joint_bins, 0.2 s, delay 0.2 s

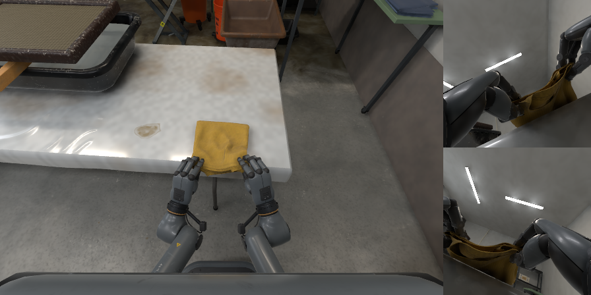R joints -30 0 -27 96 -11 47 5, 446 -66 783, 91 37 -18, 19 0 98, 3, tips 17 33 124, 24 52 125, 6 52 126, -13 48 121. L joints -23 6 -31 89 3 54 -6, 456 72 760, 93 -34 -11, -13 -1 -99, 2, tips 15 -33 124, 24 -51 125, 6 -52 127, -13 -48 121. Torso joints 582. Base. Head 0 55. Camera 122 0 1326, 57 0 -82, 0 -100 0

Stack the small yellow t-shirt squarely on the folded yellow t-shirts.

121 125 126 143 125 105 131 0 128 128 128 128 128 128 128 128 128 128 128 128 120 131 128 155 126 91 136 0 128 128 128 128 128 128 128 128 128 128 128 128 128 128 128 128 128 128
